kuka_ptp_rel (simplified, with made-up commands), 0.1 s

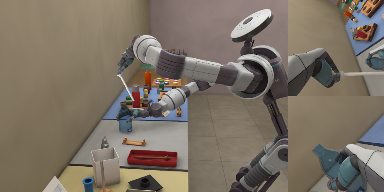R joints 90 16 -96 75 144 23 13, 863 243 99, 20 95 -23, 98 -20 1, 74, tips 25 11 153, 32 105 154, 7 107 155. L joints 142 57 -105 103 71 -54 -2, 829 297 460, 45 39 -80, -70 71 -5, 0, tips 20 -43 153, 25 -69 155, 9 -56 79. Torso joints 468. Base. Camera -212 1682 848, 50 -81 -31, -85 -52 -3

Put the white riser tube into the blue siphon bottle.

R: PTP_REL {A1 0.09, A2 -0.02, A3 -0.07, A4 0.05, A5 0.12, A6 0.08, A7 -0.08}
R: GRIP(59.6)
L: PTP_REL {A1 -0.52, A2 -1.57, A3 -0.72, A4 1.70, A5 -7.54, A6 -1.26, A7 4.84}
